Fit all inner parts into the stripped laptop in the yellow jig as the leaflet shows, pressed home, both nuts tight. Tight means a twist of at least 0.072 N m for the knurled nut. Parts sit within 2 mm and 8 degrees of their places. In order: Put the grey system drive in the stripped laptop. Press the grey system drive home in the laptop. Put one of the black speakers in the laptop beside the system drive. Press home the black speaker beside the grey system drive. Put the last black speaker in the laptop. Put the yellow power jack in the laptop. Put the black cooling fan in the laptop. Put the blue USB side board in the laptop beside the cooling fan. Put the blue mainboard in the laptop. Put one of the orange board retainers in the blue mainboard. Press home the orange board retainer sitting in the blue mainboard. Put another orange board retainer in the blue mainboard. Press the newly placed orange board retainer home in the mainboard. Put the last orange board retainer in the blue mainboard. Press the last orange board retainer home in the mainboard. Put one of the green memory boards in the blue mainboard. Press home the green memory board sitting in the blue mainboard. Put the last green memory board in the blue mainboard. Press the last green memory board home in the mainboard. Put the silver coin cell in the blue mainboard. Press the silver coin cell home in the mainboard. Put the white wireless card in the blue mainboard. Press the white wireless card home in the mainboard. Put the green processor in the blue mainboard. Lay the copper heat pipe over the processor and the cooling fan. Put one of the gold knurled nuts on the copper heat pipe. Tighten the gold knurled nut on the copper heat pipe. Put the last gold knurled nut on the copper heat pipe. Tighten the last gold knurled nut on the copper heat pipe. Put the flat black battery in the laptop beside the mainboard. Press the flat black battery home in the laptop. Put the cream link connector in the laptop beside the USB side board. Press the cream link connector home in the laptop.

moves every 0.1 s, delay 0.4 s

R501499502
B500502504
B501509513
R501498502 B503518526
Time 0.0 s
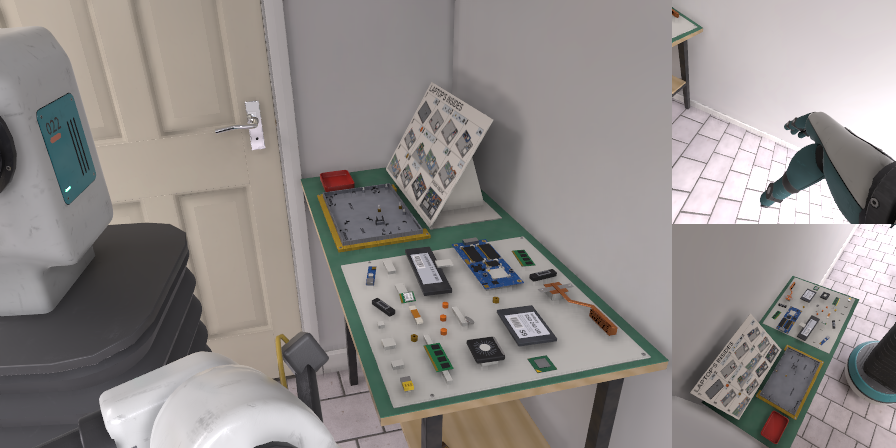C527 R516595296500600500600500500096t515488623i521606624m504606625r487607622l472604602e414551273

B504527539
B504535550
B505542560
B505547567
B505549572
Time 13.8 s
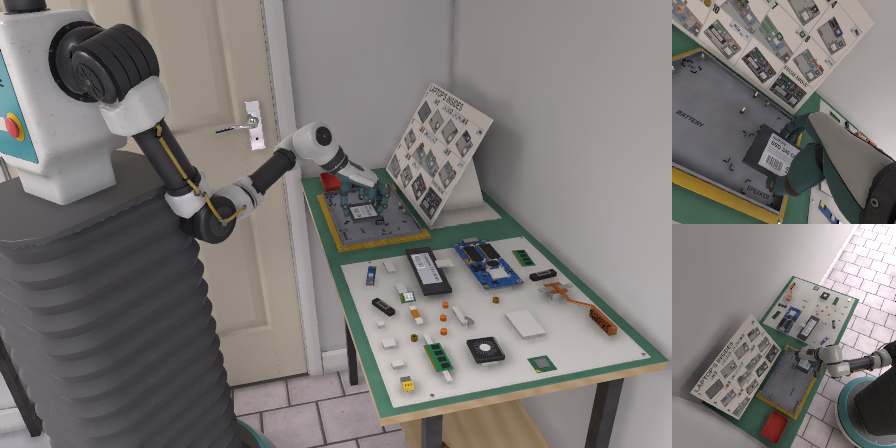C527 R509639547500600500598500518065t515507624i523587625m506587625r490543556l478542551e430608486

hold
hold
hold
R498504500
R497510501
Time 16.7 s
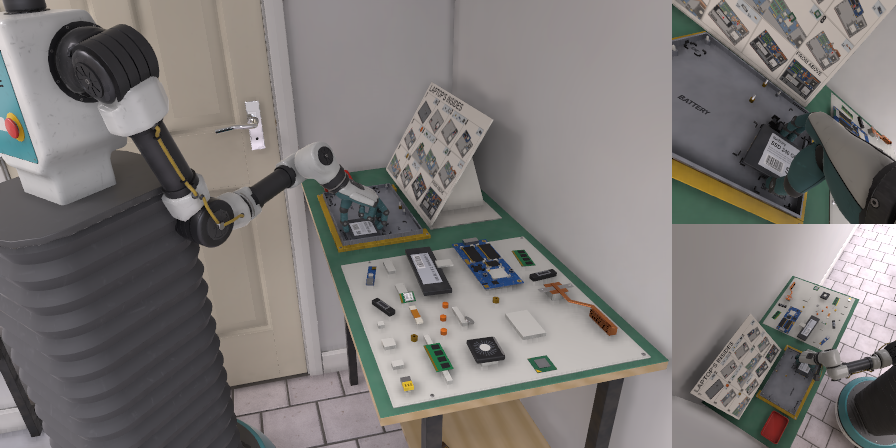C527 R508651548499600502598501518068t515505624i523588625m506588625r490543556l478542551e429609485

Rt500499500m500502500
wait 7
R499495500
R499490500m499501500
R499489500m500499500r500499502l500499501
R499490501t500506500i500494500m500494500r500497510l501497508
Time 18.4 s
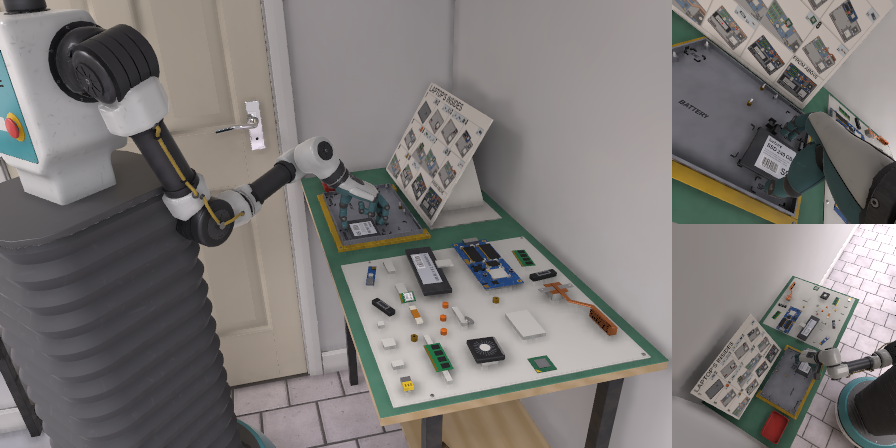C527 R508647548499600501598501518066t515506624i524587626m506588625r490540564l479539557e429608485

Rm500499500
Rt501507499i500494499m500495499r500500499l500501499
Rt500503500i500498500m500499500r500501500l500501500
Rt501510499i500495499m500496499r500501498l500501499
Rt500498500i500502500m500501500r500500501l500500501
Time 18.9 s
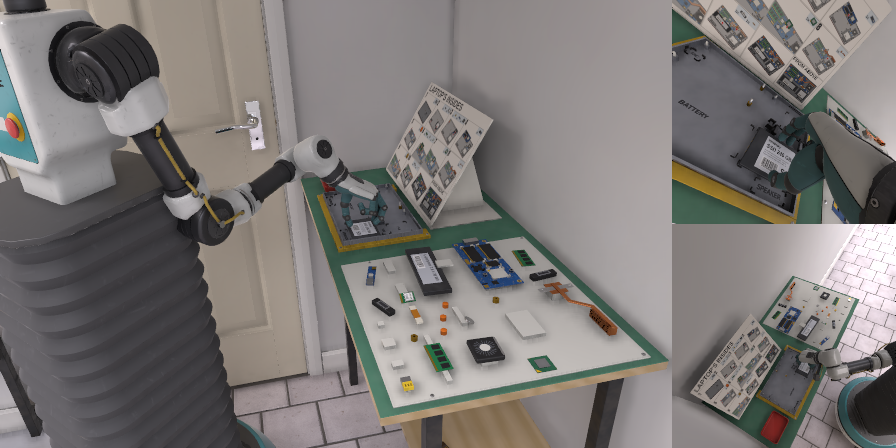C527 R508647548500600500598500518047t515515624i524577626m506578625r490540566l479539559e429608486

R499501500i500502500
R499503500m500502501
R499504500
R498505500
R498506500
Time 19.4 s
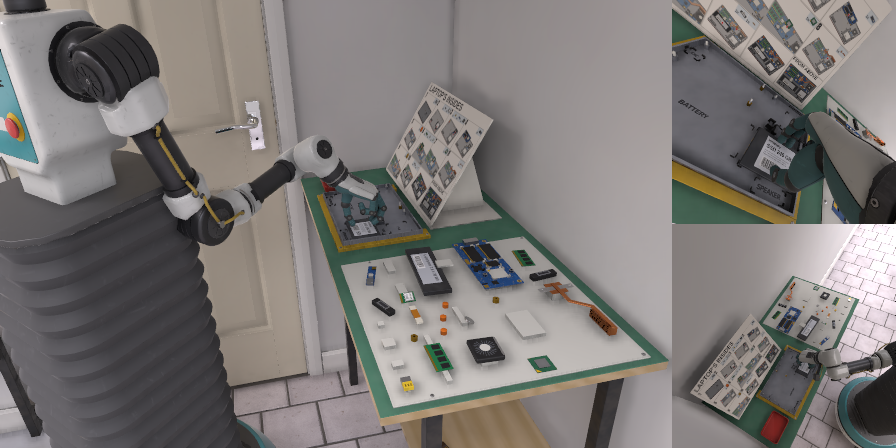C527 R508648548500600500598500518041t515520624i524575625m506576625r490540566l478539559e429608486

R497509499
R497513499
R497517499t500500501
R497519498m501500501
R496520498
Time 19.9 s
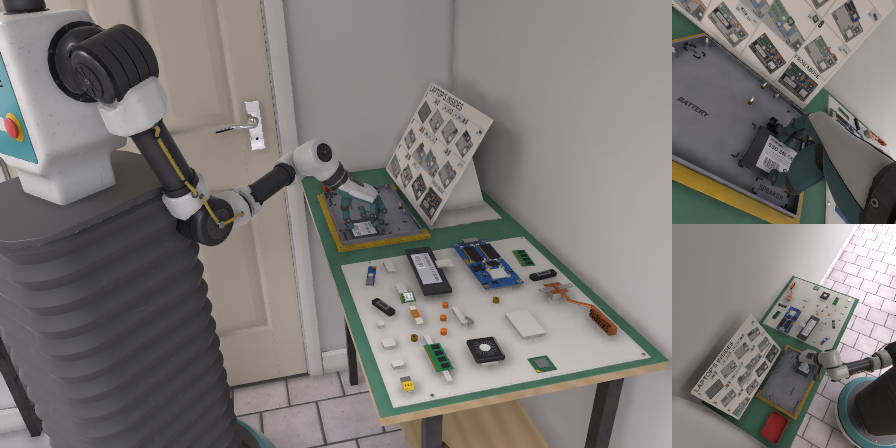C527 R509649548501600501598499518044t515517624i523576625m506576625r490540566l478539559e429608485

R496521498m501501501
Rt500501501
Ri500501501
hold
hold
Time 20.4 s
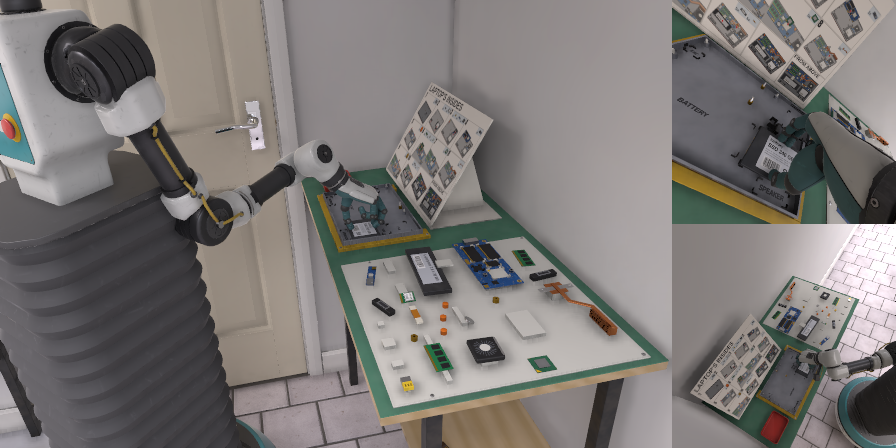C527 R509650548500600502598499518044t515517624i524576625m506576625r490540566l478539559e430608485

R495514498t500499501i501505500m501505501
R495506498i501506500m501506501
R496491498t500497501
R498476497499497500500i500504500m500505501
R500470494500490499500t500498500i499500500m499501500
R500476489500482499500t500499499i500498500m499498500
R501487481500472499500t500500499m499497499
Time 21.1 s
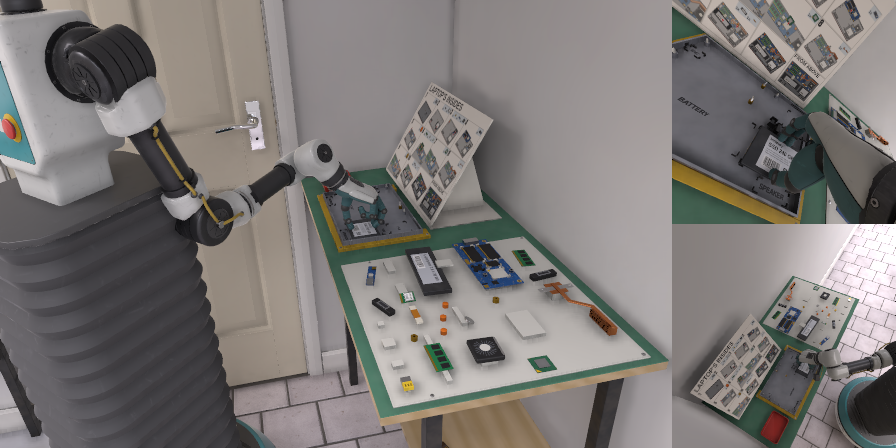C527 R508649547499600501598501518046t515518625i524579626m507578625r490540566l478539559e429609485

R503495477500464500500i500498500
R504498475500460500500
R504498475500459500500
R503498474501458500500
R503498474501458501500
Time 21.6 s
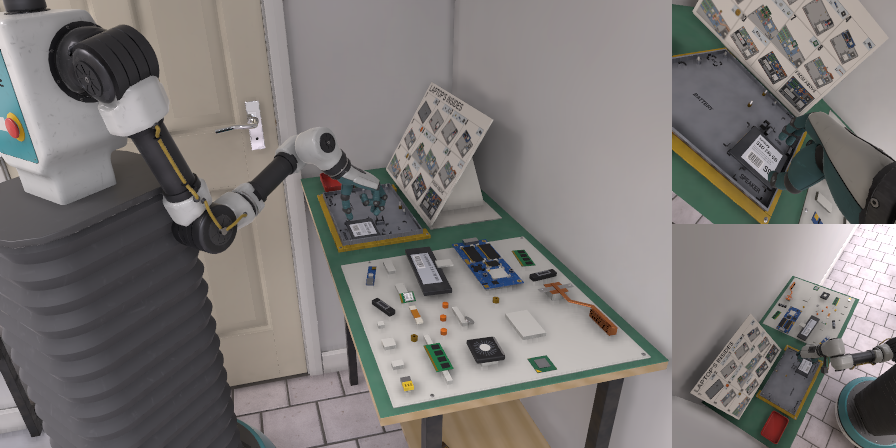C527 R509640541500600500587500549050t515515625i524579626m506579625r490540566l478539559e435610471

R503498474500458501500
R504499474500459501500
R504499475500459501500
R505498474501459500500
R505498475501461500500
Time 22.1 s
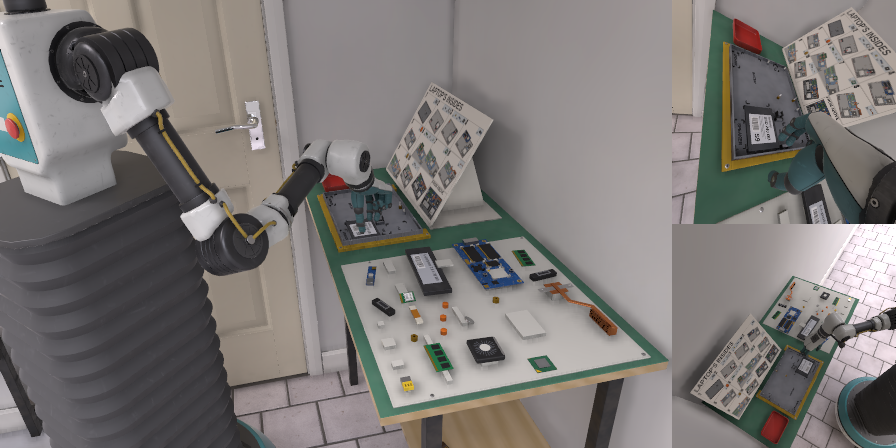C527 R512639527500600500528500596049t515515624i524579626m506579625r490540566l478539559e458598441

R504498478500464501500
R503498482500469501500
R502498486500476500500
R501499490499484500500
R500498494499491500500
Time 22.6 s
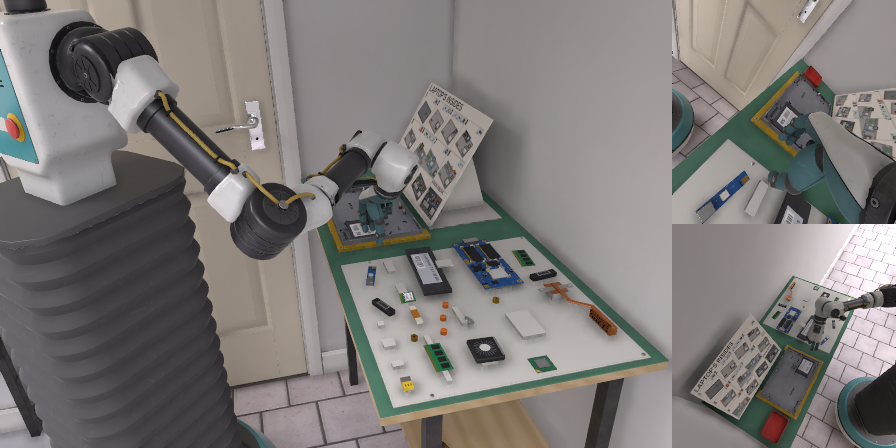C527 R515640514501600500457500590049t515515624i524579626m506579625r490540566l478539559e472586439

R499498497500496500500
hold
R499499500
hold
hold
